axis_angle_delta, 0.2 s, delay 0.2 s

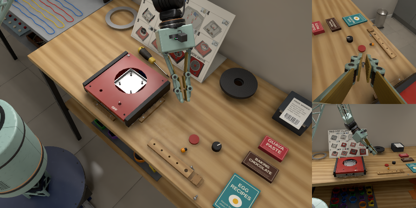R 28 -749 118, -72 -9 -69, -11 99 -1, 9. Base. Camera -534 -585 947, 54 -6 -84, -12 -99 0

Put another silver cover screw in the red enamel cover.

position: 8.7 4.3 0.7; rotation: -0.15 0.81 0.56 22.0; gripper: 0.0
base: 0.0 0.0 0.0
